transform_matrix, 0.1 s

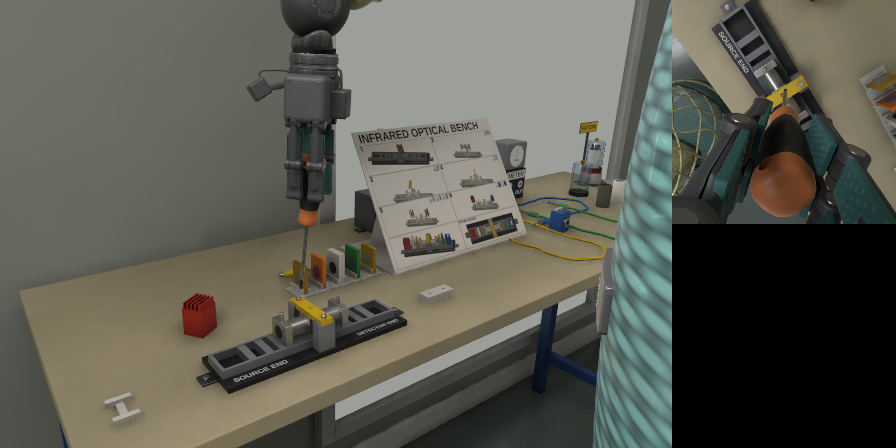R 569 -326 252, 5 1 -100, 22 -98 0, 30. Camera 213 299 433, 43 -85 -32, -89 -45 0
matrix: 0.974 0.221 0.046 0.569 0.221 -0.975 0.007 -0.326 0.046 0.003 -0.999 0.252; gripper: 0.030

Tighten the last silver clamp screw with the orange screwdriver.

matrix: 0.828 0.559 0.045 0.564 0.560 -0.829 0.001 -0.322 0.038 0.024 -0.999 0.252; gripper: 0.021
